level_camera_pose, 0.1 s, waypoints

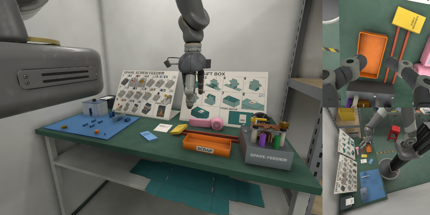R 111 150 619, 0 100 0, 27 0 96, 31, tips 0 -28 176, 30 125 157, 0 26 178, -30 125 157. Base. Camera 1130, 0 27 96, 100 1 0
R528537405500600500527500596031t500500500i500500500m500500500r500500500 B500500500

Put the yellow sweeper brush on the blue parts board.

R535537403500600500526500596032t500499500m500501500r500501499
